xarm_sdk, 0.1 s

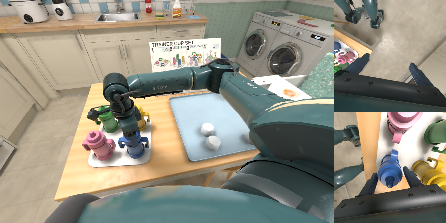R 408 -83 115, -1 0 -100, 100 -6 0, 69. L 262 361 372, 0 0 -100, 0 100 0, 110. Base. Head -32 45. Camera 98 -43 525, 60 -37 -71, -53 -85 0
right.set_servo_cartesian([407.7, -83.2, 114.7, -179.7, 0.1, 86.3])
right.set_gripper_position(535)
left.set_servo_cartesian([261.9, 360.8, 371.7, -180.0, 0.0, 180.0])
left.set_gripper_position(850)
base.move(0.0, 0.0, 0.0)
head.move(-31.8, 45.1)

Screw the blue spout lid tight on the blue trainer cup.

right.set_servo_cartesian([407.8, -83.1, 114.8, -179.3, -0.2, 113.3])
left.set_servo_cartesian([261.6, 360.5, 371.5, -180.0, 0.0, 180.0])
base.move(0.1, 0.1, 0.0)
